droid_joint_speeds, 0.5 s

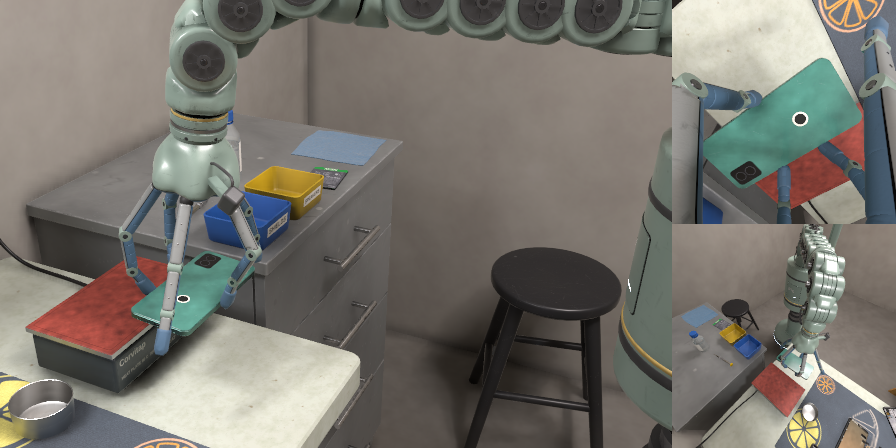R joints -28 29 -4 -1 -4 30 33, 615 357 118, 13 1 -99, 99 4 13, 78, tips 0 -47 191, 117 -38 183, 26 36 191, -26 36 191, -103 -33 189. Torso joints 122. Camera 148 977 580, 37 -82 -45, -91 -42 1

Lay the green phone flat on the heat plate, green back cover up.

[-0.03, 0.06, 0.01, -0.05, -0.25, -0.09, 0.08, 0.65, 0.000, 0.000, 0.000, 0.000, 0.000, 0.000, 0.001, -0.002, 0.000, -0.002, -0.002, 0.000, 0.000, 0.000, 0.000, 0.000]
